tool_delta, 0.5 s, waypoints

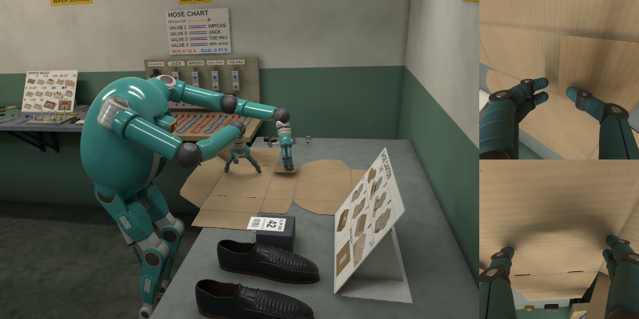R -27 717 1670, 5 94 35, -98 -3 22, 126, tips 0 -76 145, 12 75 146, -12 74 147. L 181 699 1620, 8 88 -47, 20 45 87, 25, tips 0 19 142, 12 -23 145, -12 -23 145. Base. Camera 735, -2 37 93, 100 6 0

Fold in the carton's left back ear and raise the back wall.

R503500507499500501492t500505502i500492504m500500500 L487517441471500509517t500512504i500493502m500493502 B500500500
